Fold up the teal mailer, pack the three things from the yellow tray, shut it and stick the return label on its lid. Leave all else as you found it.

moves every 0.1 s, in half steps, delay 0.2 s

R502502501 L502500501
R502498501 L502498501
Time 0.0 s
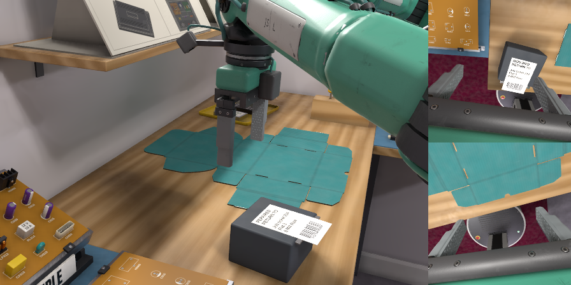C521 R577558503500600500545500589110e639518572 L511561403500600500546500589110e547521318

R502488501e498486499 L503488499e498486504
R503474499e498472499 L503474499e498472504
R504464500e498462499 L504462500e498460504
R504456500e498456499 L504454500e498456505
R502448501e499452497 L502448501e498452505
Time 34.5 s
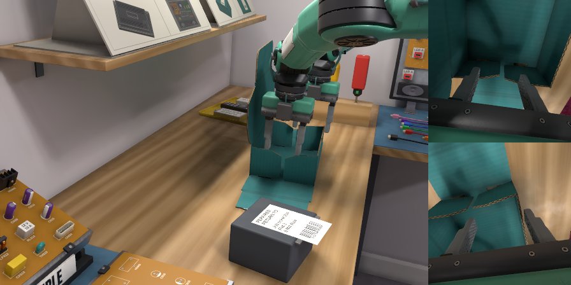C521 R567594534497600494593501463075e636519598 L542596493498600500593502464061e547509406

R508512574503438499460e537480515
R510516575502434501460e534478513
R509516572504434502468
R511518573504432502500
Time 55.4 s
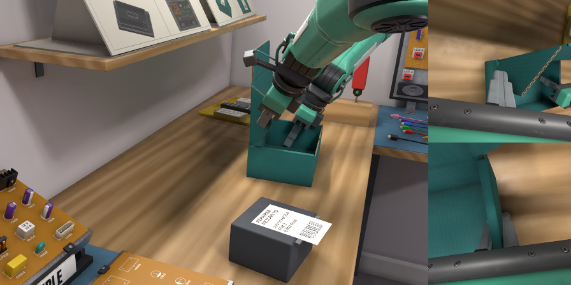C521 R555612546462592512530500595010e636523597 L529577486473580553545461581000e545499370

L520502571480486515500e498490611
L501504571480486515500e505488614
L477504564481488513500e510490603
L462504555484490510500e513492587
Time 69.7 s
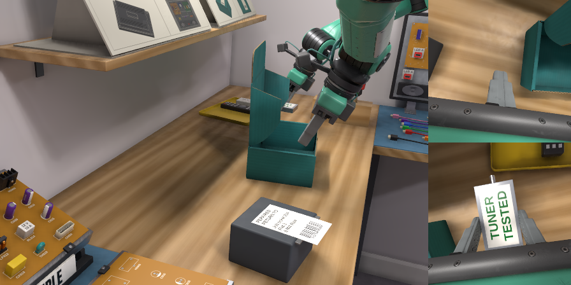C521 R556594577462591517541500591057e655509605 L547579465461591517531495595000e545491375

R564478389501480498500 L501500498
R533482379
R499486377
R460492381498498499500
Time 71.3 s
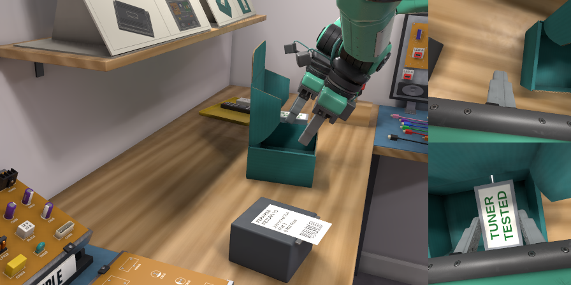C521 R551586526461592510525500597057e625514594 L547579465461591517531495595000e545491375

hold
R502544492
R500586487
R501598489
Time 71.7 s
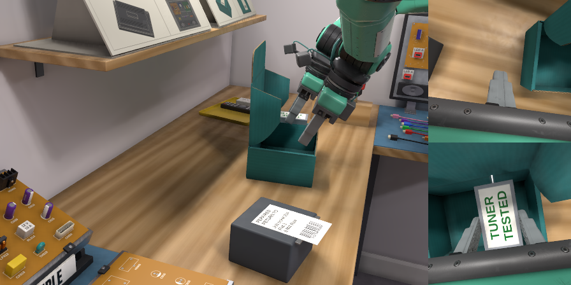C521 R551587526461591510525500597057e625514594 L547579465461591517531495595000e545491375

R502584496
R503564499
R503548499
R501534498
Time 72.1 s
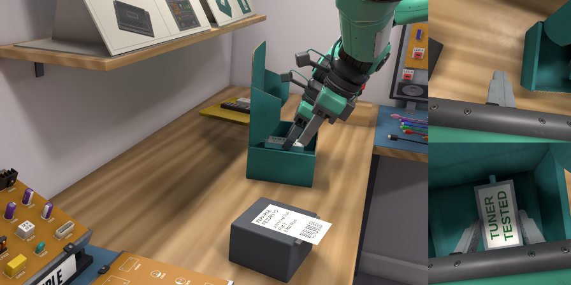C521 R551606525461592510525500597057e623523591 L547579465461591517531495595000e545491375

R503524499502500501510
R503512499
hold
R501502498
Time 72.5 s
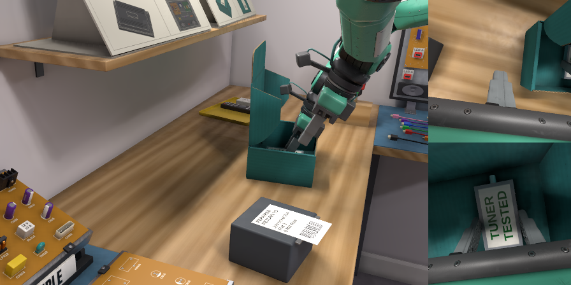C521 R551613525461591510525500597066e622527589 L547579465461591517531495595000e545491375

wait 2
R501472498
R501438498e500462513
R501408498e501450516
R505400504500500500492e511446520
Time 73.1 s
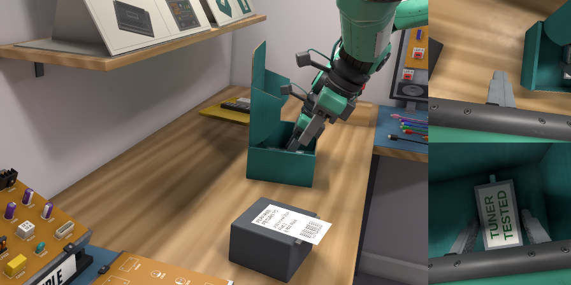C521 R551611525461591510525500597067e622527590 L547579465461591517531495595000e545491375

R523416537
R544442577
R557478605
R558502619
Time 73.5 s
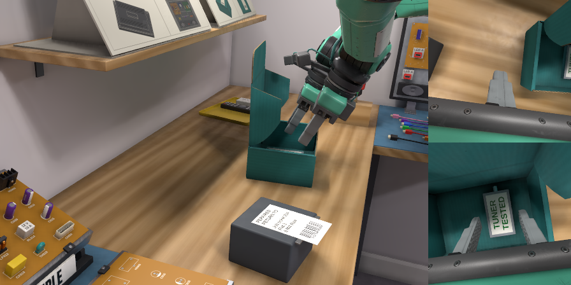C521 R552592528460591510524500597059e627516595 L547579465461591517531495595000e545491375

R540516624
R520518630500502500500
R497516633500508500500
R479516631500514500500
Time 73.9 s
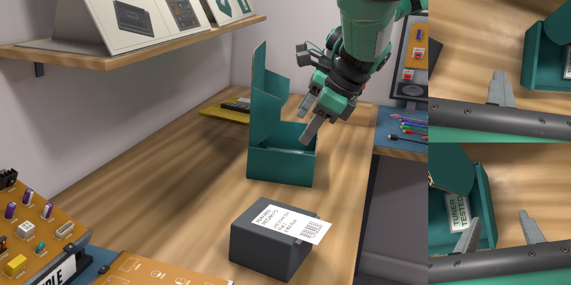C521 R563590552460591510524500597059e651510604 L547579465461591517531495595000e545491375

R468518628503518499500e504490502
R461518628503522499500
R456516625502522501500
R458516626502522501500
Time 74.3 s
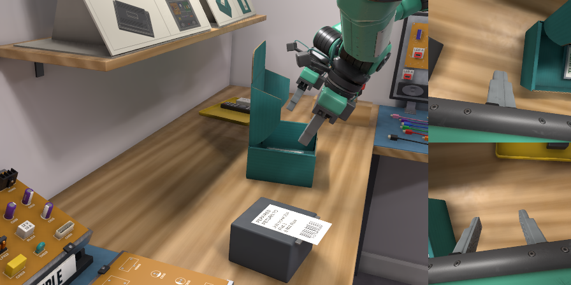C521 R560594580462591513533500594059e660508606 L547579465461591517531495595000e545491375

R456518625502518501500
R453520622500514500500
R453522622500508500500
R452522623
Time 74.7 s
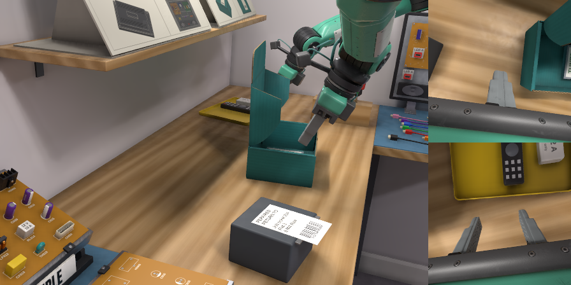C521 R550597607464591519546500589059e655509605 L547579465461591517531495595000e545491375

R453522622e426526475
R457522612
R471514573
hold
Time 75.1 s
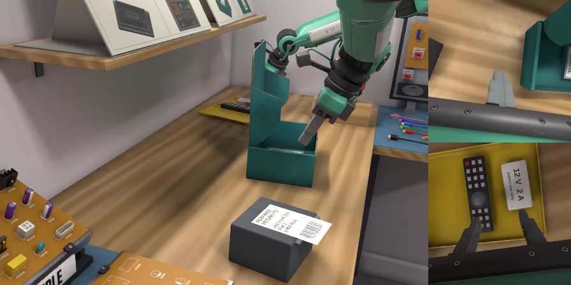C521 R540602633465592519550501587059e642514601 L547579465461591517531495595000e545491375

hold
hold
hold
hold
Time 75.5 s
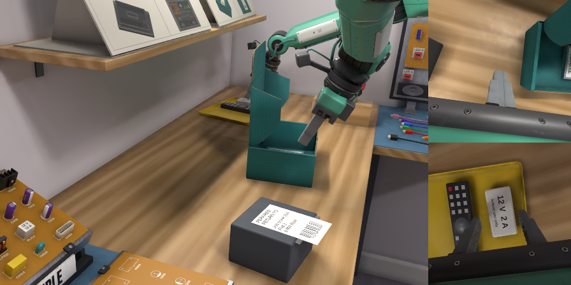C521 R536604643464591520550501587059e636518599 L547579465461591517531495595000e545491375

hold
R500498496
hold
hold
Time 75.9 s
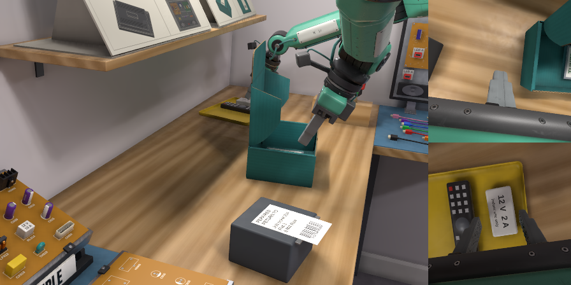C521 R536604643464591520550500587059e635518598 L547579465461591517531495595000e545491375

hold
R501502503
R499506506
R500514504
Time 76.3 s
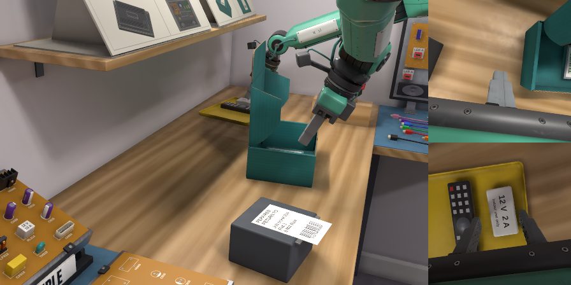C521 R536604643464591520550500587059e635517598 L547579465461591517531495595000e545491375

R500522500
R501528498
R501532498
R501524498
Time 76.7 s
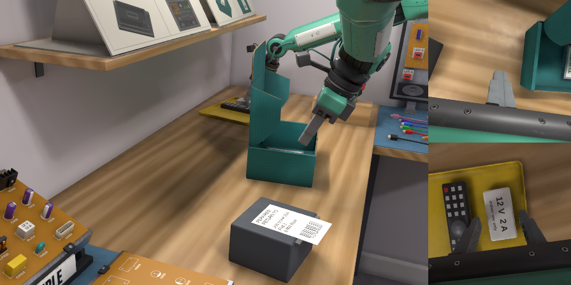C521 R536607644465591520550500587059e633520597 L547579465461591517531495595000e545491375

R503514499
R503506497
hold
hold
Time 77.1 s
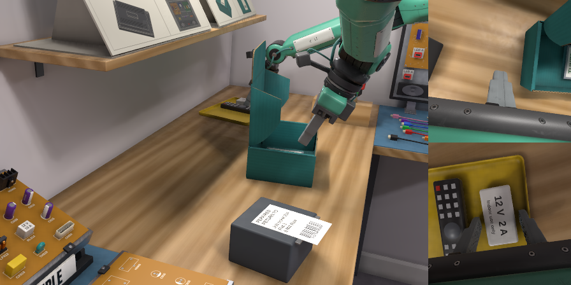C521 R536612644465591520550500587059e632523596 L547579465461591517531495595000e545491375

R501498498502498501475
hold
R501500498500500500500
hold
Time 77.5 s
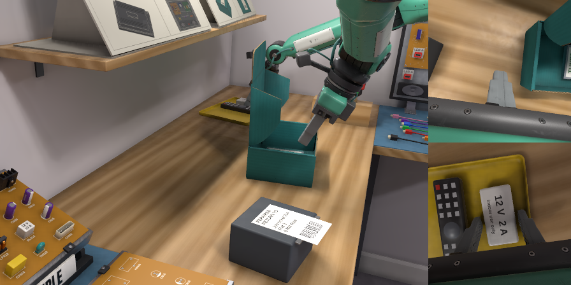C521 R536612644464591520549500587046e632523596 L547579465461591517531495595000e545491375

hold
R503500497
hold
hold
hold
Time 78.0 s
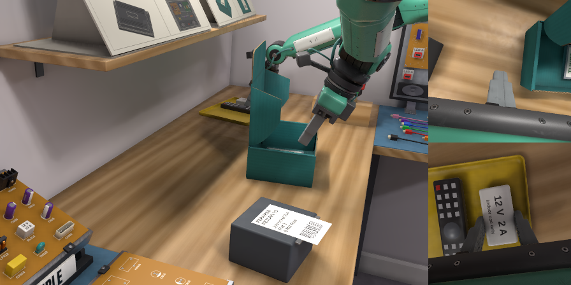C521 R536612644464591520549500587044e632523596 L547579465461591517531495595000e545491375

R502474496
R505452489
R521450450
R540466404500498500500
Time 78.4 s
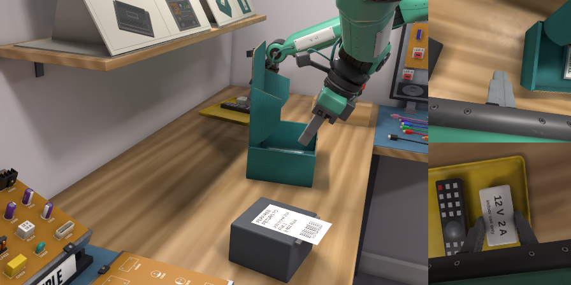C521 R536609644464591520549500587044e632522596 L547579465461591517531495595000e545491375

R551474378500494500500
R553476375500492500500
R552478376500490500500
R550480376498488499500
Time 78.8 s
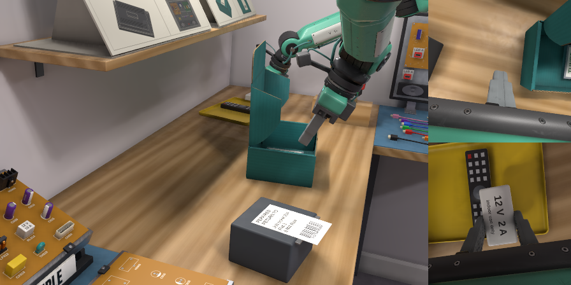C521 R544602625464591520547500588044e646513603 L547579465461591517531495595000e545491375

R550478376498488499500e538480509
R551478374498490499500
R550478376500490500500
R551478374500488500500
